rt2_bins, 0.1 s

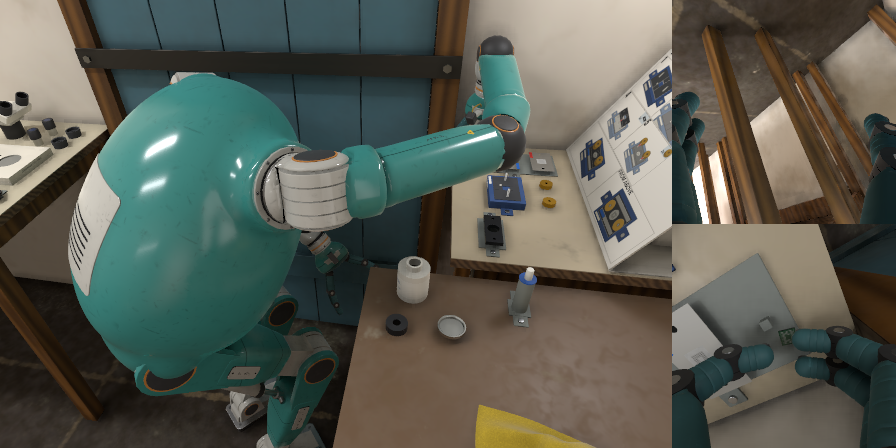R 638 -71 777, 0 1 -100, -36 93 1, 14, tips 0 -16 129, 12 14 130, -12 15 130. L 310 -29 457, 32 -62 -72, 92 2 40, 126, tips 0 75 145, 12 -74 147, -12 -74 147. Base. Camera -152 -727 1353, 39 67 -63, 84 -53 -5

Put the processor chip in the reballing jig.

0 128 128 128 128 128 128 225 128 128 128 128 128 128 128 128 128 128 128 128 128 128 128 0 128 128 128 128 128 128 128 128 128 128 128 128
